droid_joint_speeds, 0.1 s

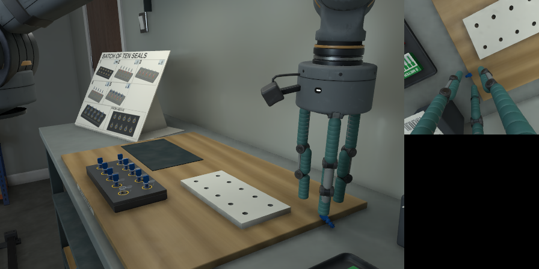R joints 23 4 51 70 -17 72 -66, 615 -249 48, -1 6 -100, -30 95 6, 44. Torso joints 762. Base. Camera 223 -592 278, 47 85 -25, 87 -49 -4

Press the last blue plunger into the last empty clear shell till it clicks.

[0.00, 0.00, 0.00, -0.01, 0.00, 0.00, 0.00, 0.65, 0.000, 0.000, 0.000, 0.00]
